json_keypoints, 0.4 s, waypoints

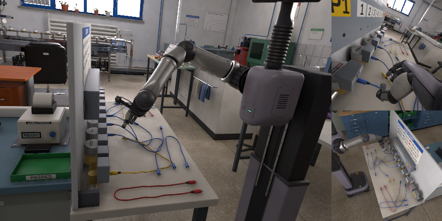R 577 -170 961, 43 -12 -90, -28 -96 -1, 12, tips 14 22 90, 14 57 91, 5 36 62, -8 34 56. Base. Camera 685 727 1352, -29 -90 -32, -96 27 10
{"arm": {"points": [525.9, -155.4, 1068.6, 581.9, -154.2, 961.2, 572.8, -185.2, 961.0], "thumb": [13.9, 21.7, 90.1], "index": [14.3, 56.8, 91.2], "middle": [4.9, 36.5, 61.9], "ring": [-8.2, 33.7, 55.5]}, "base": [0.0, 0.0, 0.000]}

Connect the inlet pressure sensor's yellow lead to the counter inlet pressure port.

{"arm": {"points": [432.4, -122.6, 1021.2, 477.2, -147.3, 911.5, 453.5, -169.4, 911.6], "thumb": [14.0, 21.6, 90.1], "index": [14.3, 56.5, 91.2], "middle": [4.8, 36.7, 61.8], "ring": [-8.2, 33.7, 54.9]}}
